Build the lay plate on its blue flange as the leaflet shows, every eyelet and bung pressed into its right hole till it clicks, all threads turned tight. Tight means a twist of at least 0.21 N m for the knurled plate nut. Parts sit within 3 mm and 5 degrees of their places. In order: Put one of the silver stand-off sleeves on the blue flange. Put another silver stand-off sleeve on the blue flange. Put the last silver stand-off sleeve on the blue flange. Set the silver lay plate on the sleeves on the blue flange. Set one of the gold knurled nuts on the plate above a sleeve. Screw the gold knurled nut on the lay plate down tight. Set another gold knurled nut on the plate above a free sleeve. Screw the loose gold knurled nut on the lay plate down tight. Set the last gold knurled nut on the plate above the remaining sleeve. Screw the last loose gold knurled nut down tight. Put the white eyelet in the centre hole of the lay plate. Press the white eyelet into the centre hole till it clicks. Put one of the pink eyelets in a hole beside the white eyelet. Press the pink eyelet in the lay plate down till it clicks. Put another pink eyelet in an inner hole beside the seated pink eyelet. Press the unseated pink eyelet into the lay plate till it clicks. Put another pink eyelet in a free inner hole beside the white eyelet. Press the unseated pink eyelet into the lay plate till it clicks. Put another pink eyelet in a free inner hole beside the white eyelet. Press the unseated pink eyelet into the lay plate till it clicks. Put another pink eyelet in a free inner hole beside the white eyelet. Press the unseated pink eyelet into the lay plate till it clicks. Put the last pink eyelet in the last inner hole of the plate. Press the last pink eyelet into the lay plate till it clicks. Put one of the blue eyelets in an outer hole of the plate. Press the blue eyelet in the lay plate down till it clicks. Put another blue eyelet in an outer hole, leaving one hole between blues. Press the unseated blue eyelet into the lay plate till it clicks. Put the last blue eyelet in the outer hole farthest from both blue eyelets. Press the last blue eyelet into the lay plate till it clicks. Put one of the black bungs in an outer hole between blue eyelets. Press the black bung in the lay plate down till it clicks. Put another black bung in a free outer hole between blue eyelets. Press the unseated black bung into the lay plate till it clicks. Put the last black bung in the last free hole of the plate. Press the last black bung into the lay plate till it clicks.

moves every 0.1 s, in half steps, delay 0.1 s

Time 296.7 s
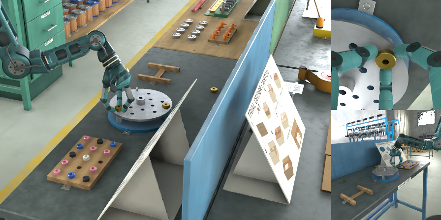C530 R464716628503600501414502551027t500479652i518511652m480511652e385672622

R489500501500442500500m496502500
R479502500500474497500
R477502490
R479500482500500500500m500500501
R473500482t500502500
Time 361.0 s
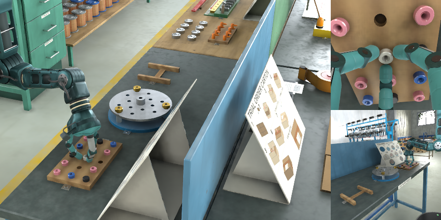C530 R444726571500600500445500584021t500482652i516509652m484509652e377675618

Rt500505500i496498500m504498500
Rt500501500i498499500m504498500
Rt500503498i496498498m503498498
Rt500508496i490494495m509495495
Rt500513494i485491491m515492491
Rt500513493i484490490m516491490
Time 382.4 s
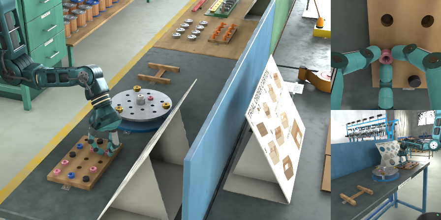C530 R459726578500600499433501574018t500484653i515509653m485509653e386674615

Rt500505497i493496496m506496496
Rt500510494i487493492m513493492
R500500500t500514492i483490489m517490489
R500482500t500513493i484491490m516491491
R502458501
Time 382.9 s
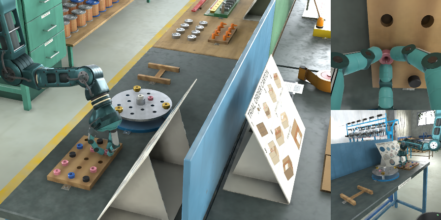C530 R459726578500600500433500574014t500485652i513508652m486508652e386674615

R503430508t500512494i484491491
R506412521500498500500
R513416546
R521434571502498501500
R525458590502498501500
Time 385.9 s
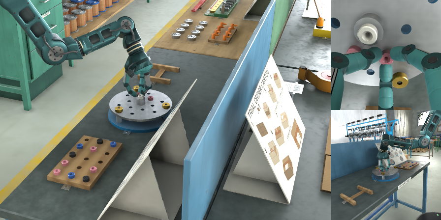C530 R481716655500600500428500570014t500485652i513508652m486508652e410666636

hold
hold
R500498500t500506497i492496496m508496496
Rt500499500i499500500m501500500
R500496500i501500500m499500500
Rt500499500i501501500m499501500
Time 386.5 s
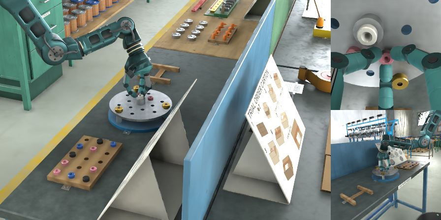C530 R481716655500600500428500570016t500485652i514508652m485508652e410666636

Rt500498500i502501500m498501500
Rt500497500m498501500
R500498500t500495500i504502500m496502500
hold
R500498500t500497500
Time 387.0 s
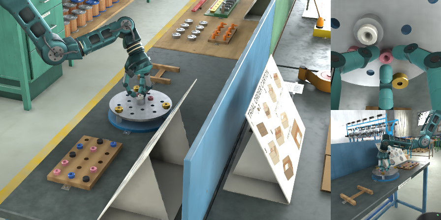C530 R481716655500600500428500570023t500481652i517510653m483510652e410666636

R500498500
R500496500t500499500
R500496500
hold
hold
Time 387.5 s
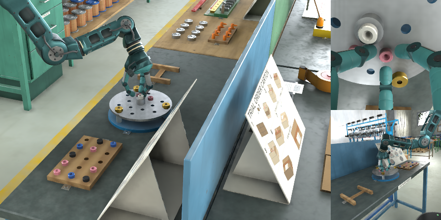C530 R481715655500600500428500570029t500477652i519511653m480511652e410666636

hold
R500494500t500505500i495497500m504498500
R499490502
R499490502t500505500m504498500
R500494500t500505500i495497500m504498500
Rt500505500i495497500m504498500
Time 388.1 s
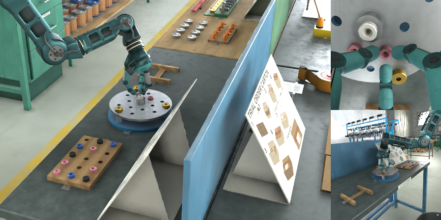C530 R480714655500600500428500570019t500482652i515509653m484509652e410666636

R500498500t500505500i495497500m504498500
Rt500505500i495497500m504498500
R500500500t500505500i495497500m504498500
R500502500t500505500i495497500m504497500
R500504500t500505500i495497499m504497500
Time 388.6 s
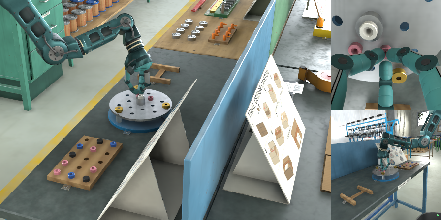C530 R480713655500600500428500570005t500490652i508505653m489506653e411666636

R500506500t500505500m505497500
R500510500i497498499m505497500
R498514499t500503499i496498498m502499499
R494522498t500507496i490495495m508496495
R491530498t500512493i484491490m514492491
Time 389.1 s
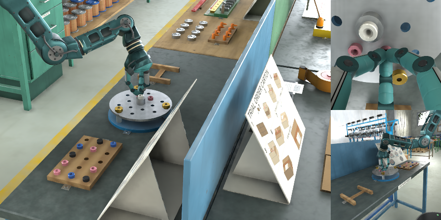C530 R481714655501600500428500570000t500492654i507504654m492505653e411666636

R491534498t500516491i480489487m518490488
R493534496
hold
R494534498
hold
R494532498t500515492i482490488
R498516499t500508495i489494493m510495493
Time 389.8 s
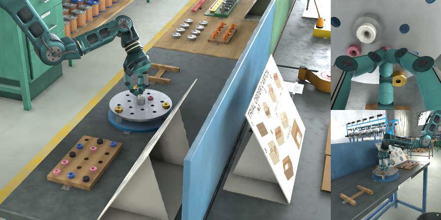C530 R480715655502600500428501570000t500493653i506503652m494504652e410666636

R503498500t500494499i503502498m497502498
R504478501t500485500i513507500m488507500
R500456494t500485500i513508500m488507500
R483448464500502500500m490506502
R467456431m495503501
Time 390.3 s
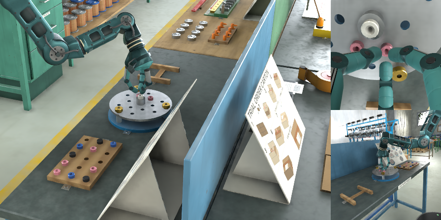C530 R481711655500600500428500570017t500482652i514508652m486508651e411666636

R457472407500504500500
R456486398
R454496397
R454500397499504502500
R453502396
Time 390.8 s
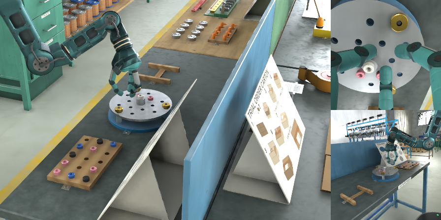C530 R471704633500600501430500571028t500477652i519511652m481511652e400671626

R453500396498504499500
R453500396
R454502397499504502500
R454508397499504502500
R455516400
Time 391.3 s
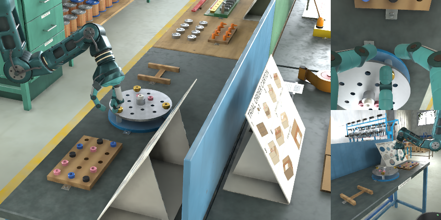C530 R459704606500600501432500574028t500477652i519511652m481511652e387674618

R456534404498502499500
R460552415
R472572441499502502500
R486580467
R496572489
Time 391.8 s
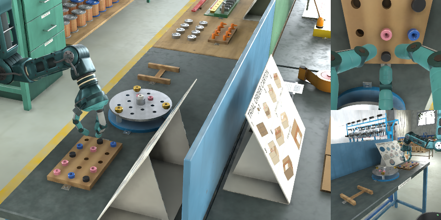C530 R448714583500600501434499575028t500477652i519511652m481511652e377675618

R500552497498500499500
R499528502
R499510502
hold
hold
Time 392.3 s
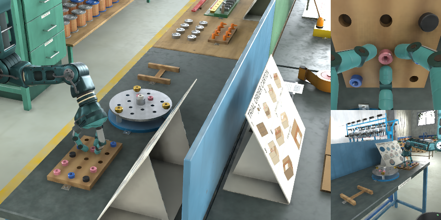C530 R448726582500600500434500575028t500477652i519511652m481511652e375675619

Rt500504500i496498500m504498500
hold
Rt500504500i496498500m504498500
Rt500504500i496498500m504497500
Rt500504500i496498500m504498500
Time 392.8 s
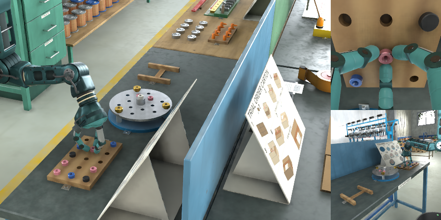C530 R448726582500600500434500575020t500481652i516509652m484509652e375675619

Rt500504500i496498500m504497500
Rt500502499i496498498m504498498
Rt500507496i490494494m510494494
Rt500512494i485491490m516491490
Rt500512493i484491490m516491490
R500490500t500512494
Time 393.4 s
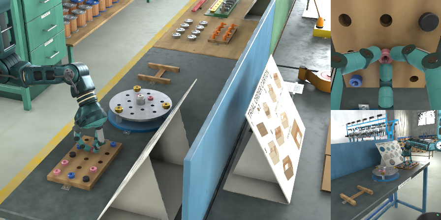C530 R448726582500600500434500575015t500484652i513508652m487508652e375675619

R500472500i486492492
R508448507
R517430520500496500500
R531432540500494500500
R550448562500492500500
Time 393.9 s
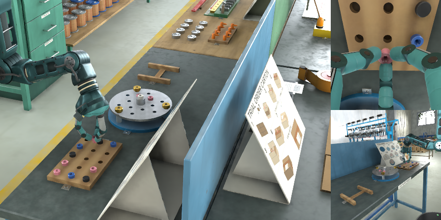C530 R450714584500600500433500574014t500484652i513508652m487508652e377675618

R561470577500492500500
R565484583502492501500
R565494583502492501500
R565498583500492500500
R564500585501492498500
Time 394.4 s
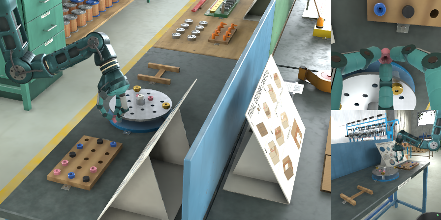C530 R465709604500600500428500569014t500484652i513508652m487508652e389674618

R565500583501494498500
R565500583500494500500
R565500583500492500500
R565498583501492498500
R564498582
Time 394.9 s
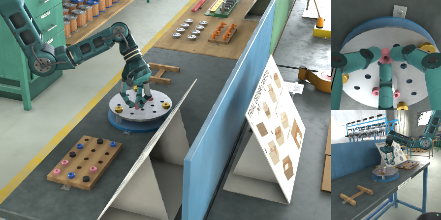C530 R482709626500600499423500564014t500484652i513508652m487508652e405670624

R555498571
R541500554
R525500532
R511500515
hold
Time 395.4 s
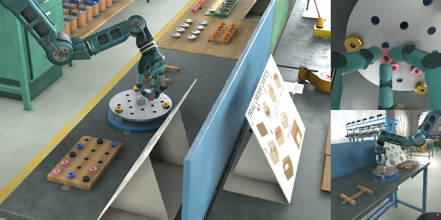C530 R493709640500600500423500563014t500484652i513508652m487508652e418663631

hold
hold
hold
R500512500
R502526501
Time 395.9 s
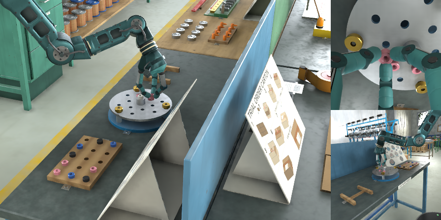C530 R493709640501600500423501563014t500484652i513508652m487508652e418663631

R500532500
R500526500
R498522499
R500518500
R500512500
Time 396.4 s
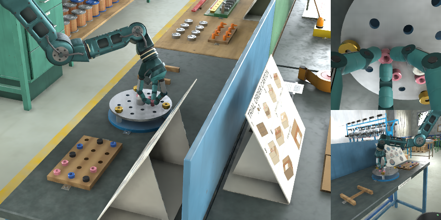C530 R493715641500600500423500563014t500484651i513508652m487508652e417664631

hold
hold
hold
R500498500t500508496i489493494m511492493
Rt500503499i496498498m504497498
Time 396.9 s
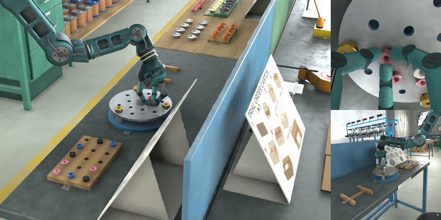C530 R493717641500600500423500563014t500484651i513508652m487508652e417664631

R500498500t500499500i501500500m499500500
R500498500t500499500i501501500
R500498500t500498500i501501500m499501500
R500498500t500498500i502501500m498501500
Rt500497500i503502500m497502500
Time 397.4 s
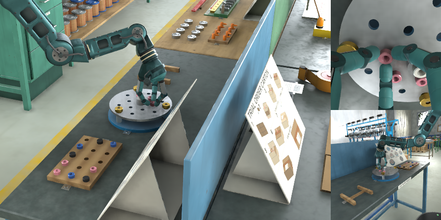C530 R493716641500600500423500563019t500482652i515509652m485509652e417664631

R500498500
R500498500t500498500i503502500m497502500
R500498500
R500496500t500499500
R500496500t500499500
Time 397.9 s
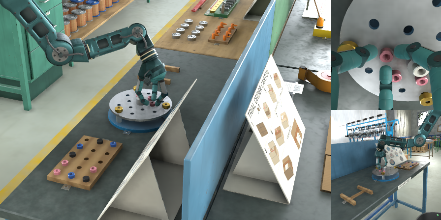C530 R493716641500600500423500563027t500479652i519511652m481511652e417664631

R500496500
hold
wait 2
R500496500t500504500i496498500m504498500
R500490500
R500490500t500504500m504498500
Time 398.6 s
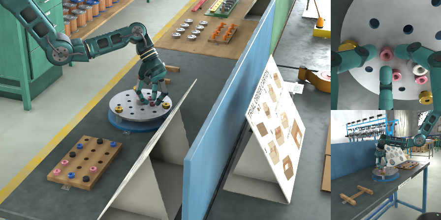C530 R493715641500600500423500563027t500478652i519511652m481511652e417664631

R500494500t500504500i496498500m504498500
Rt500504500i496498500m504498500
R501498498t500504500i496498500m504498500
Rt500504500i496498500m504497500
R500500500t500504500i496498500m504497500
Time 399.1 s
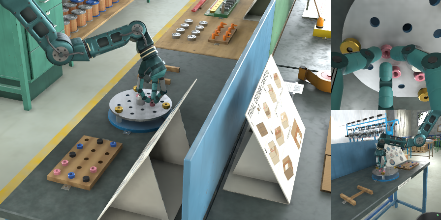C530 R493713641500600500423500563013t500485652i513508652m487507652e417664631

R500502500t500504500i496498500m504497500
R500504500t500504500i496498500m505497500
R500506500t500504500i496498500m505497500
R498510499t500504500i496498500m505497500
R496514499t500504500i496497500
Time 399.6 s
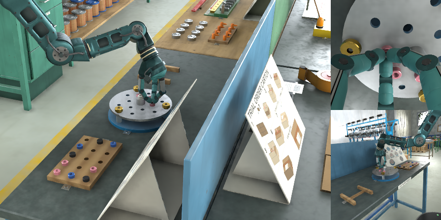C530 R494714640501600500423500563002t500491652i508505653m493504653e417664631

R493520499t500502499i496498498m504498498
R491530498t500504498i494496497m507496497
R489536498t500505497m507496496
R489536498t500505498
hold
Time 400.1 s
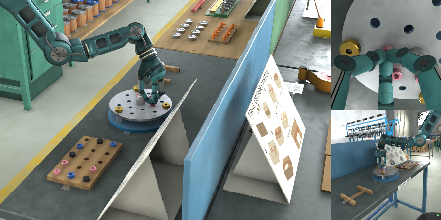C530 R493715641503600500423502563000t500492653i507504653m494504653e417664631

hold
R496518499t500503499i496498498m505497498
R500498500t500496499i503501499m498501499
R501476498t500488500i511506500m489506500
R498456493t500486500i512507500m487508500
R480448465500504500500
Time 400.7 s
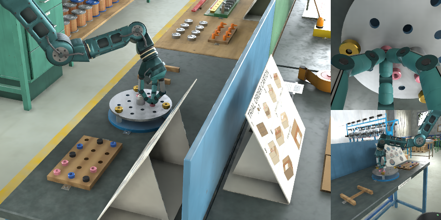C530 R494713640500600500423500563005t500488652i509505652m492505652e417664631

R462456430500510500500t500495500
R452472406500514500500
R449488397500514503500
R449498394500514503500
R450500396499514502500
